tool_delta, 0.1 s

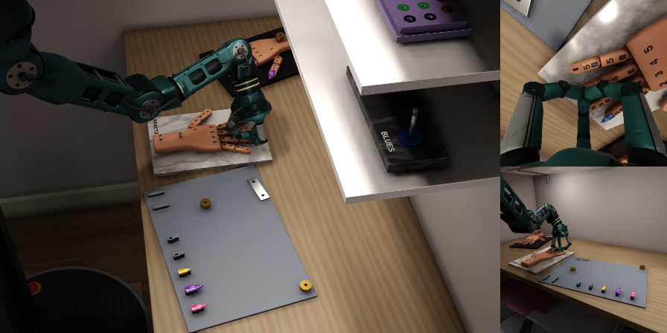R 9 1362 1415, 1 100 0, -50 1 86, 3, tips 0 -11 134, 9 5 134, -8 4 134. Base. Camera 1389, 0 72 70, 100 0 0

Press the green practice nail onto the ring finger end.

R504501515500502500499t500499502i499499501m501500501 B500500500
